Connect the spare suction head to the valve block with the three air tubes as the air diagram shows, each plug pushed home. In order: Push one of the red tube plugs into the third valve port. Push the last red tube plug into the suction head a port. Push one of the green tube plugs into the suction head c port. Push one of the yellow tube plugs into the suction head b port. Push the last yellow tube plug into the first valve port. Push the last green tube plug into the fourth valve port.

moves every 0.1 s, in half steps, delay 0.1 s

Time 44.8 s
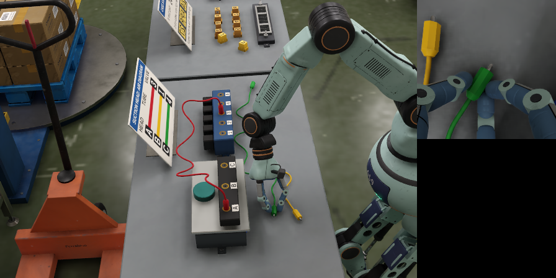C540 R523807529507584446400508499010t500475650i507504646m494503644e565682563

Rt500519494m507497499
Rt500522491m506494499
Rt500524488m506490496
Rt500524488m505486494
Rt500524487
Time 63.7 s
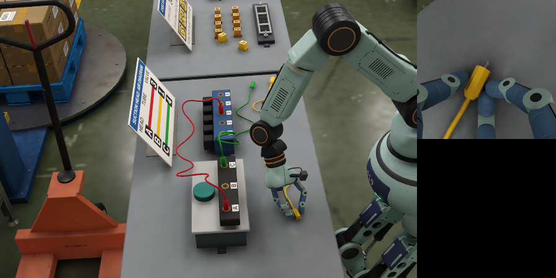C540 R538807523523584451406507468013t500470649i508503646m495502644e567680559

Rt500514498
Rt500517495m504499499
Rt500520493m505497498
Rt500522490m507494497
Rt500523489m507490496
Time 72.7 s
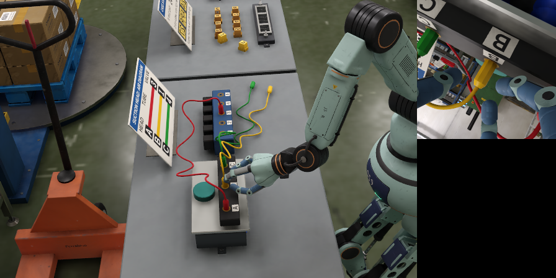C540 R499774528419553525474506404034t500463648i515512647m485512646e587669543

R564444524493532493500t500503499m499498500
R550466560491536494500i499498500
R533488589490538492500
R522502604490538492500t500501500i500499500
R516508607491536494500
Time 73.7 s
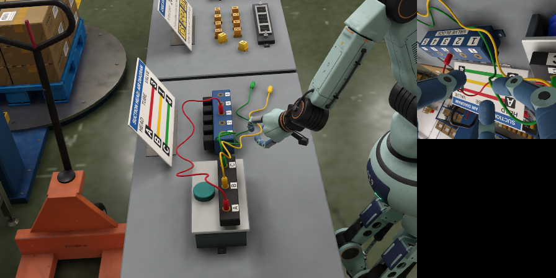C540 R519766569452568555423498437028t500468647i513508647m484510647e601660558

R512512606491534494500
R512512606493534493500
R512512606493536493500
R512512604493536493500
R512512606491534494500
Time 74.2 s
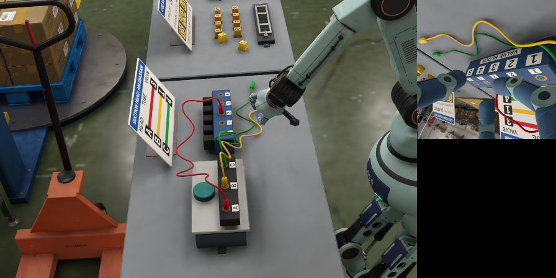C540 R523770599477576560406499465028t500468647i513508647m484510647e597661564

R512514606491534494500
R514514603493534493500
R513512599493532493500
R511510590493528495500
R509508568495520497500
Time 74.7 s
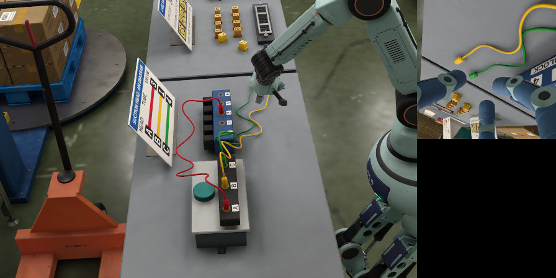C540 R527774627501583556400503497028t500468647i513508647m484510647e588665574

R507506546497514496500
R504502522500508498500
hold
R500500500
hold
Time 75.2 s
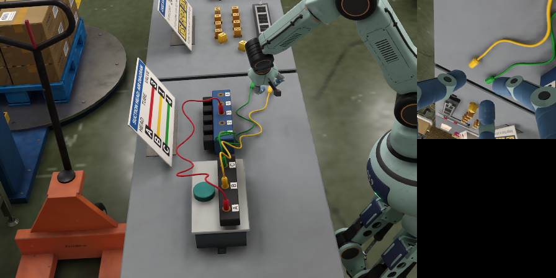C540 R529775638509584553401506508028t500468647i513508647m484510647e584668579

R498500502
R500502512
R501508526500502500500
R503514546500506500500
R503518560500506500500
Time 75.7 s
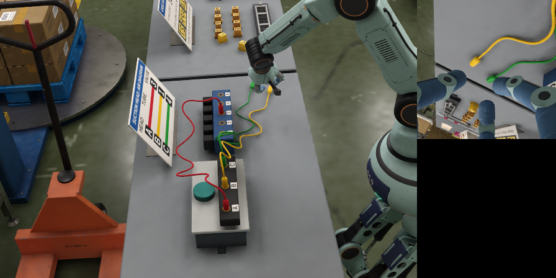C540 R529776641510584553401506509028t500468647i513508647m484510647e583669580

R504526573500506498500
R505534578500508498500
R503546579498508500500
R503552571500508500500
R505556556500508500500
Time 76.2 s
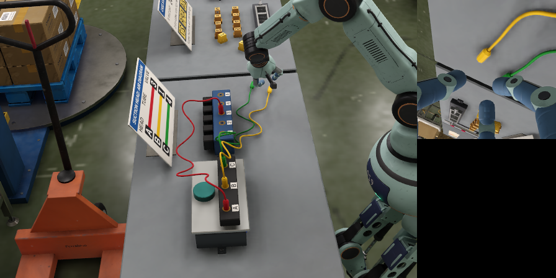C540 R530785661514585551402507516028t500468647i513508647m484510647e576676592

R502556540500506500500
R501544526
R501530516
R502516508
hold
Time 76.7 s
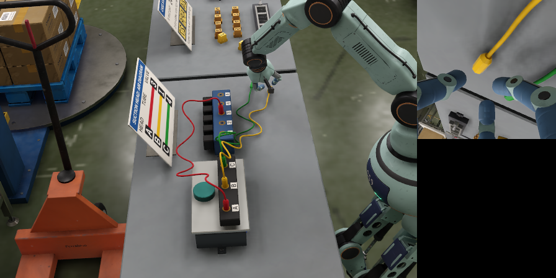C540 R530797672517585551402508521028t500468647i513508647m484510647e569686601

R500500500
hold
R500500500500502500500
hold
Rt500495500i494496500m506496501
hold
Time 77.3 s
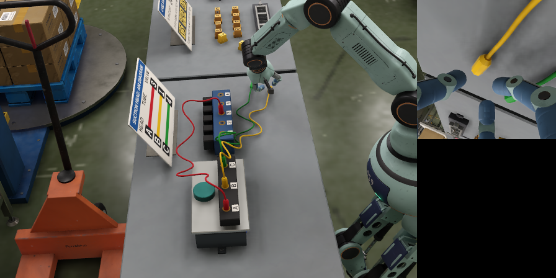C540 R530798672517585551403507521028t500468647i513508647m484510647e569686601

Rt500496500m506496501
Ri497498499m506496499
hold
hold
hold
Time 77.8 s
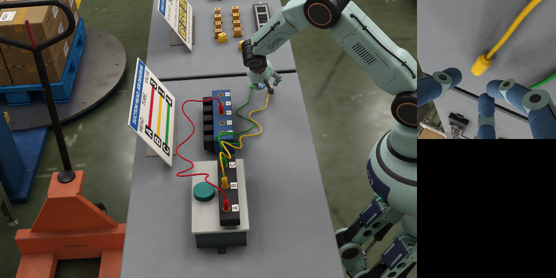C540 R530798672517585551403507521020t500463647i507504647m492504647e569686601

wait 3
R500510502
R501522504
R501532506
R501534506
R502530502
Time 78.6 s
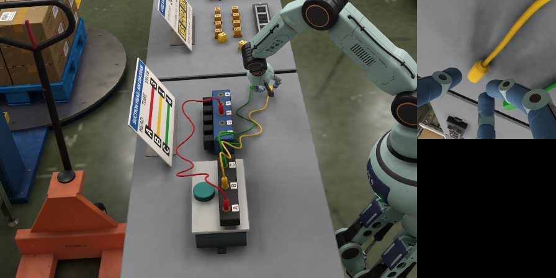C540 R531802673517585551403507521020t500463647i507504647m493504647e568689603

R500520500
R500512500
Ri501501501
Ri503502503
Ri505504504
Rt500511500i502502502m505499497
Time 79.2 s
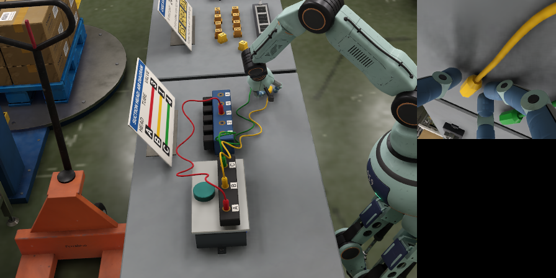C540 R531807673517585551403507521019t500463647i505503646m492504647e566691604

Rt500507503i499500498
Rt500508503
Rt500510501i499500498
Rt500514499i498500498
Rt500516497i498499499
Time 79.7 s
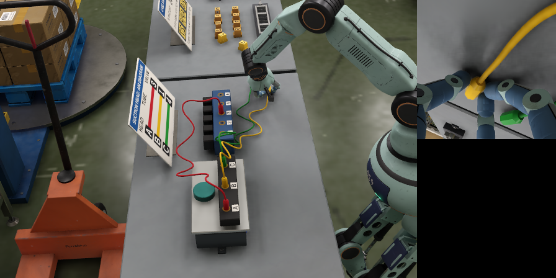C540 R531807673517584551403507521011t500474650i506503645m493504646e566691604

Rt500518495m503498498
R498504500t500521492i496496498
Rt500523489i494492497
Rt500523488i495489496
Rt500523488i496485496m505493497
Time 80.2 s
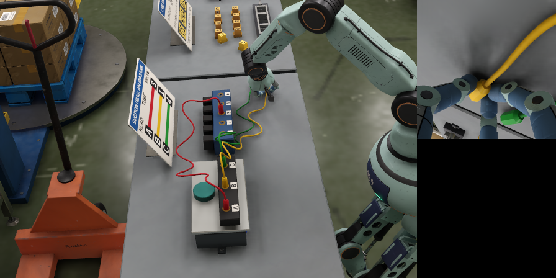C540 R531807673518584551403508521010t500481649i505508646m492508647e566691604

Rt500523487i495485495m509488493
Ri494484494m509486492
R500500502i493484492m508484492
R500486502
R500468500498500502500
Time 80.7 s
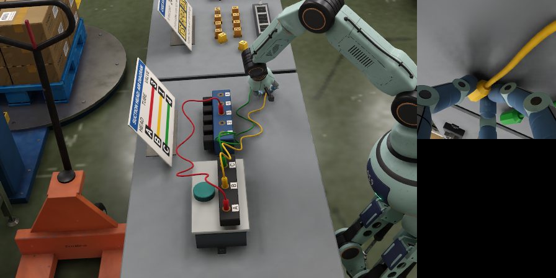C540 R531806673517585551403507521010t500481648i504508646m492507647e566691604

R497446496493506507500
R495430493486512513500
R488430482481516520500
R484440469478518523500
R480454457478518523500
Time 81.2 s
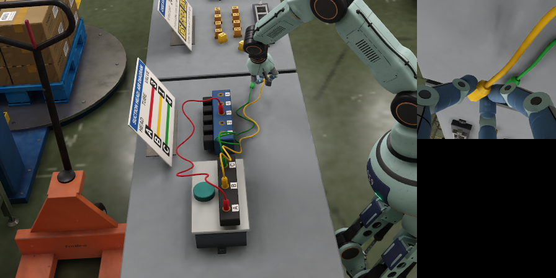C540 R529791670511591539404498530010t500481648i504508646m492507647e573682601

R476466452478518523500
R478474447476518521500
R477480445476518523500
R477482445476520523500
R480484447476520523500
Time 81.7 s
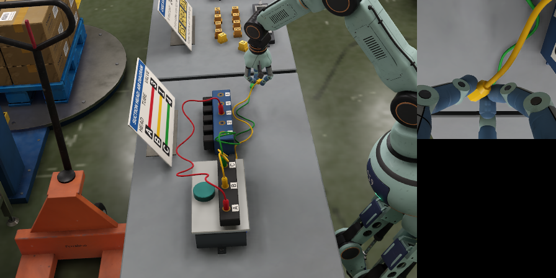C540 R522783655495598519413487547010t500481648i504508646m492506647e580675597

R480484447476518523500
R482484447478518523500
R482484448478518523500
R484486446476518523500
R484486448476518523500
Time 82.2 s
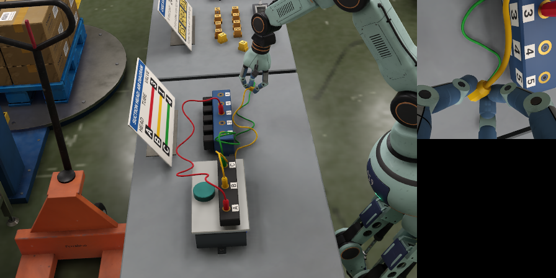C540 R516778639475597500426481565010t500481648i504508646m492506647e585670593

R484486448476518523500
R484488446476518523500
R484488446476518523500
R484488446478518523500
R484488446478518525500
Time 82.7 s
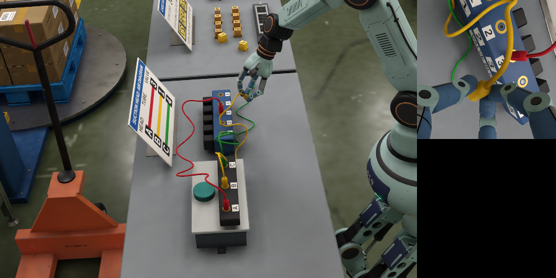C540 R511774624454587486443483580010t500481648i504508646m492506647e590666589

R485490446476518525500
R485490446476518523500
R482492447476518523500
R476496450476518523500
R471500455478518523500
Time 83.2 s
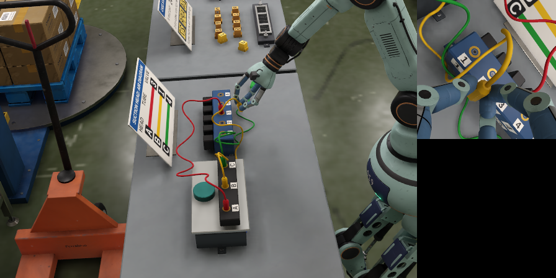C540 R506771609433571478460491591010t500481648i504508646m492506647e593664585

R464506460478518523500
R452516471481516520500
R443522480485512515500
R455528488491506508500
R477530494
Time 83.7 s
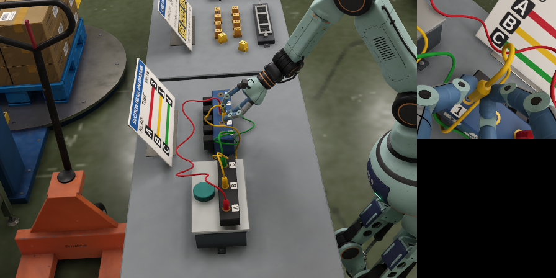C540 R493774601419554477474501597010t500481648i504508646m492506647e585669586

R491518498
R498504498500500502500
hold
hold
R501508504502500502500
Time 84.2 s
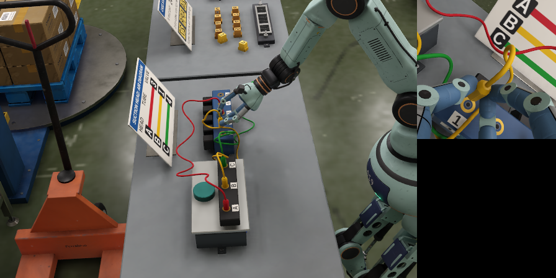C540 R491777600418553478474501597010t500481648i504508646m492506647e581672587

R503518506
R503522506504500501500
R501522504506500501500
R500520502504500501500
R502516500502500502500
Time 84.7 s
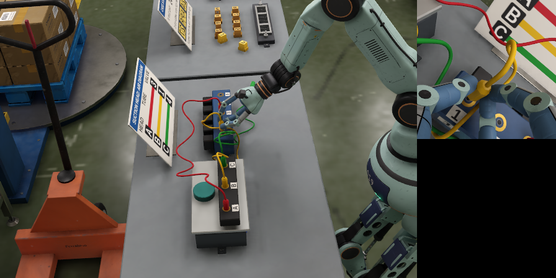C540 R491782602418553480474497597010t500481648i504508646m491506647e578674589

R502514500502500502500
R500512500
R500514502
R498518502
R499520504
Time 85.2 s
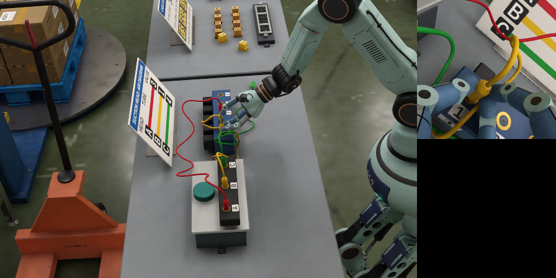C540 R492785602417552480474496597009t500481648i504508646m492506647e576676590

R499522504
hold
hold
R497514505
hold
hold
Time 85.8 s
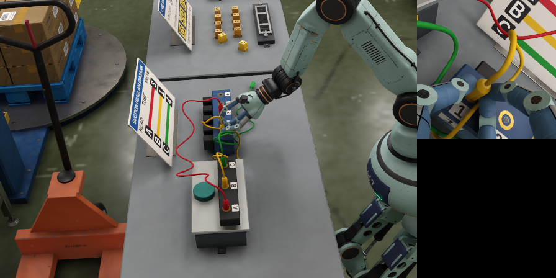C540 R492786602417552480474496596009t500480648i505506646m493505646e574677591

R498506500
R498500498
R498498498
R498498500t500512498i499494498m505496497
R498498500t500514497i498490496m509493494
Rt500515496i497486494m511490492
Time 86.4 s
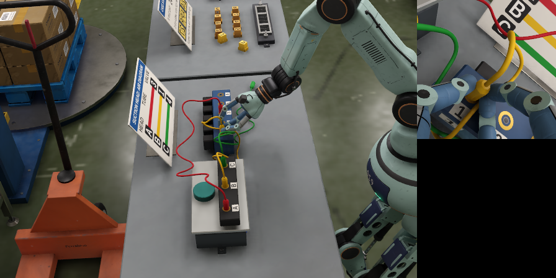C540 R492786602417553480474496597010t500480649i505507646m492506647e575676590

Rt500520492i494485492
Rt500523489i493484492m510488492
Rt500507495i507497499m499496497
Rt500493498i509498500m493499500
Rt500493498i509498500m492500500
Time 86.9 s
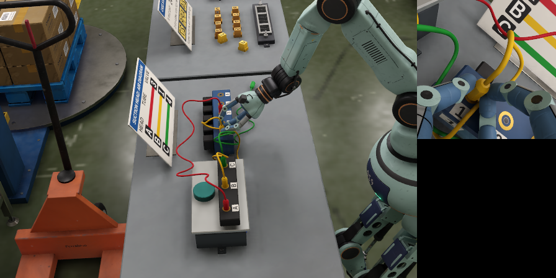C540 R492786601418553480474496597010t500479650i506507645m493506646e575676590

Rt500493497i507501499m492501500
R502500500t500488499i505506499m494504500
Rt500490500i503506501m499503501
Rt500495501i501504502m501502502
Rm504501502
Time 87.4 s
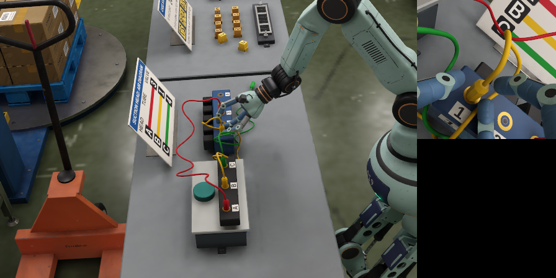C540 R492786602417553480474496597031t500465647i516509644m486508645e575676590

Rt500502500i499500501m500500502
Rt500503500m499500501
Rt500503499i500499500m498500500
Ri500499500m498500500
Rt500502499
R502498500
R513490504
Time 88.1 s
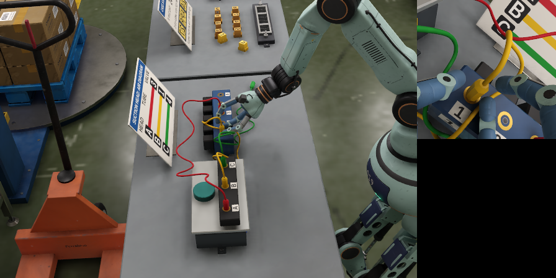C540 R492786602417553480474496597028t500467647i516510646m488508646e575676590

R526478507502500500500
R541462510507496495500
R550450515512490488500
R549446513517486481500
R546452516520484476500
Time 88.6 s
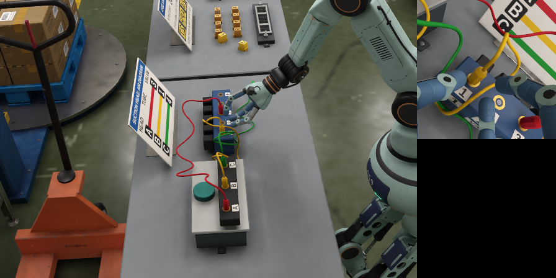C540 R500778604420557480471492595028t500468646i516510646m487508647e585669587

R539462531521482473500
R532474549523482473500
R522486559523482473500
R514494564523482473500
R511502565523482473500
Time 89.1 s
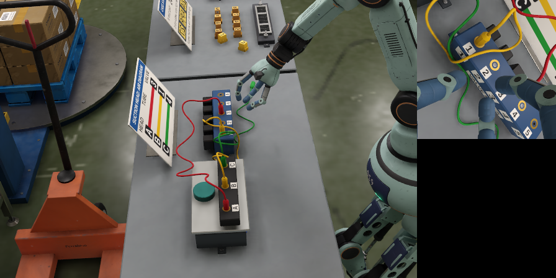C540 R511770614439578483453482586028t500468646i516510646m487508647e596662583

R507508566523482473500
R504510564524484475500
R504512564524484475500
R504512564523482473500
R502514565523482473500
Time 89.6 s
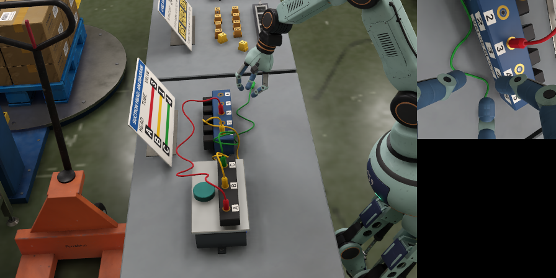C540 R513772632462592494435478573028t500468646i516510646m487508647e591666588

R502514563524482475500
R502514561524482475500
R504514562524482475500
R503516560522482475500
R503520560521484473500
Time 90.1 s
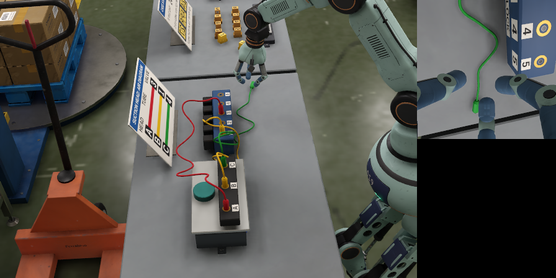C540 R515776650486598510419482556028t500468646i516510646m487508647e582673595

R503524560523482473500
R503526558524482475500
R502530555524482475500
R502536553524482475500
R504544550524482475500
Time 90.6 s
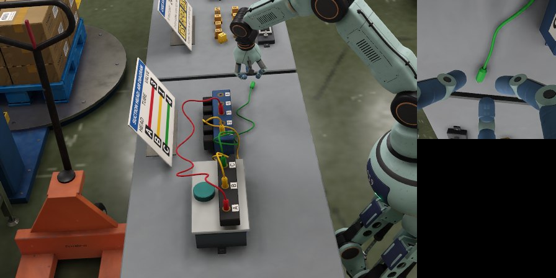C540 R517782667506595530408494539028t500468646i516510646m487508647e573683601

R504552544524484477500
R503556536521484480500
R503550526513490485500
R501538518507496493500
R502522510
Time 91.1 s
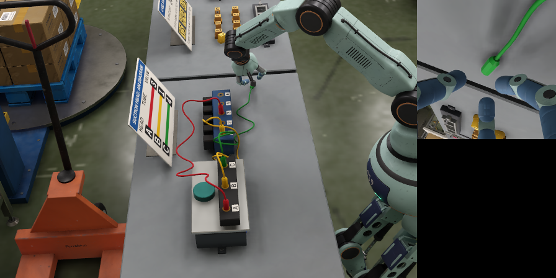C540 R518795679519585549404507526028t500468646i516510646m487508647e564695605

hold
hold
hold
Rt500494500i494496501m506496500
hold
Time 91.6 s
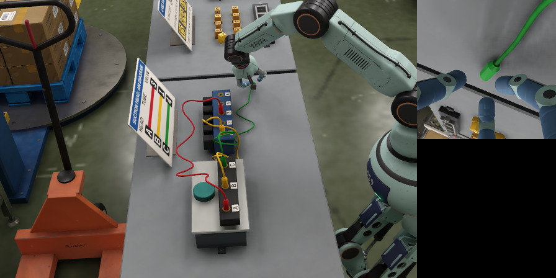C540 R518798680520585550404507526028t500468646i516510646m487508647e563697606

Rt500496500i494496500
Ri494497499
hold
hold
Ri499499500
hold
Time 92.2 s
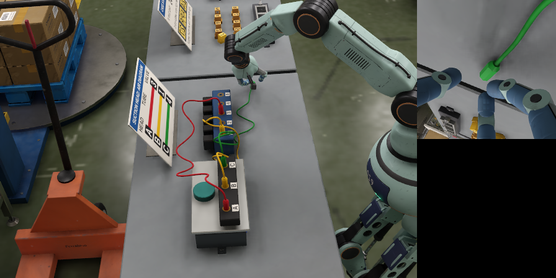C540 R518798680520585550404507526020t500463646i508504647m492504647e563697606

hold
R493508507500498500500
R486518513
R486530511500498500500
R491538506500496500500
R496534503
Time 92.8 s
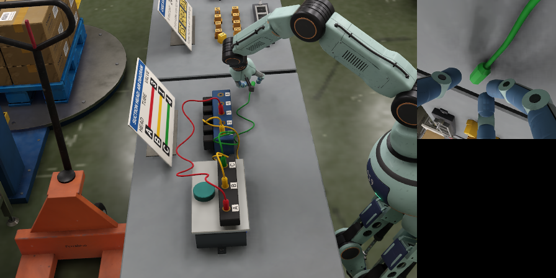C540 R515803682519585550403507524020t500463646i508504647m492504647e561700608

R500524500
R500512500
hold
Ri504502502
R502504502i505503502
Rt500510500i503501501m505498497
Rt500506504i499499499
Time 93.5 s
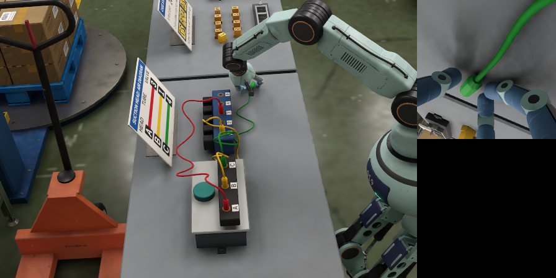C540 R515807682518585550403507523019t500463646i505503645m491504647e560703609

Rt500507503i498499498
Rt500510501i497498497
Rt500514499
Rt500514498i498500499
Rt500516497i498499500
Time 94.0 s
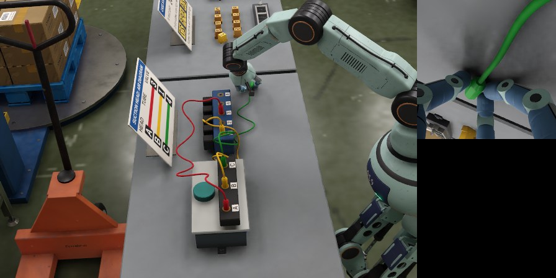C540 R515807682519585550403508523011t500474650i506503644m493503646e560703609

Rt500519494i496497499
Rt500521492i494494498
Rt500524488i493491496
Rt500524488i494487495
Rt500524488i493484493
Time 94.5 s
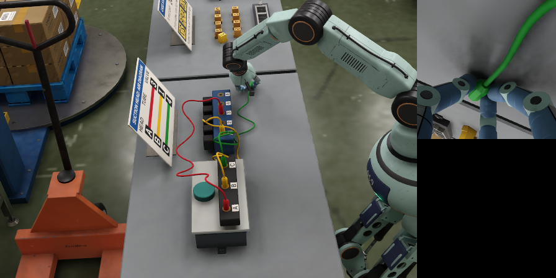C540 R515807682519584550403508523010t500480650i504507646m492507647e560703609

Rt500524487i493484492m506493496
R500502502m506494496
R500488502m507492495
R498468500498502502500
R498450500492510512500
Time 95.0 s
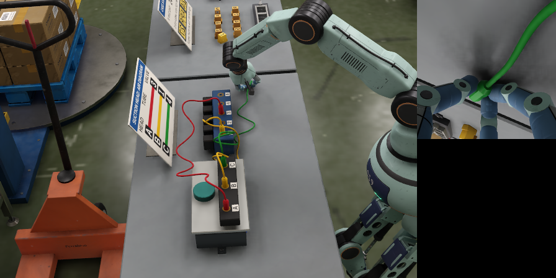C540 R515805682518585550403507524010t500482649i504509646m492508647e560703609

R496440499487516519500
R495442493484518523500
R493448485481520526500
R492454479481522526500
R491460475480520524500
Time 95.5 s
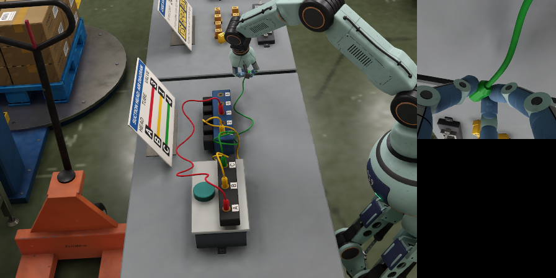C540 R513790680507593535408492538010t500482648i505509646m492508647e567693608

R490466469480520524500
R492472467481520526500
R491476465481520526500
R491480465481520526500
R491482465478522525500
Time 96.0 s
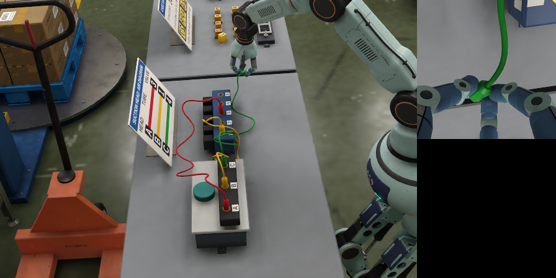C540 R510782670489598518421480557010t500482648i505509646m492508647e574684606

R491484465480520524500
R493484463481520526500
R495484462481520526500
R495484464481520526500
R495486464481520526500
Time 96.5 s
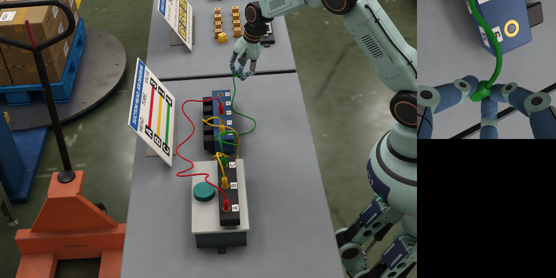C540 R507777660467594505439475575010t500482648i505509646m492508647e581677603

R495486464480520524500
R495486464480520524500
R495488464481520526500
R497490462481520526500
R495490462479520527500
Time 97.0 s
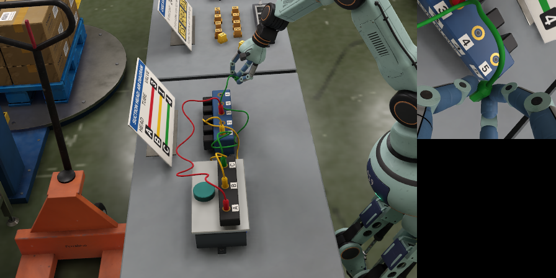C540 R506773649445584497461478589010t500482648i505509646m492508647e586672599

R491492463479520527500
R487492466481520526500
R483496467481520526500
R476502472481520526500
R470506481480520524500
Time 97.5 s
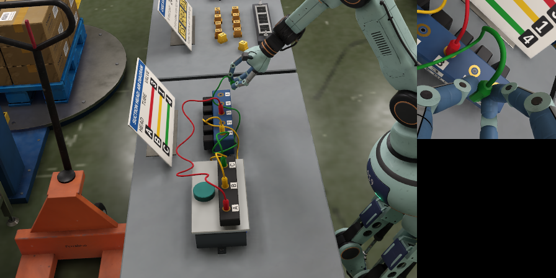C540 R502771640426567495483489598010t500482648i505509646m492508647e589669596

R460514493482520522500
R455520498485516519500
R463528499492508512500
R478528500
R490518500
